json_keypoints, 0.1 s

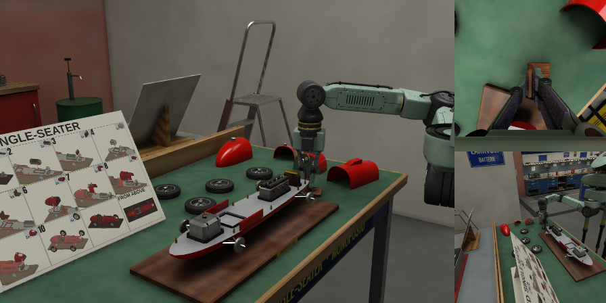R 632 -140 41, 0 -1 -100, -93 -36 0, 9. Base. Camera 45 1001 508, 58 -76 -29, -80 -60 -1
{"arm": {"points": [631.3, -138.8, 161.0, 645.2, -134.3, 41.0, 618.2, -144.8, 41.0]}, "base": [0.0, 0.0, 0.000]}

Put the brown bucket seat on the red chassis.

{"arm": {"points": [631.4, -138.8, 172.1, 641.2, -135.8, 52.1, 622.2, -143.3, 52.1]}}
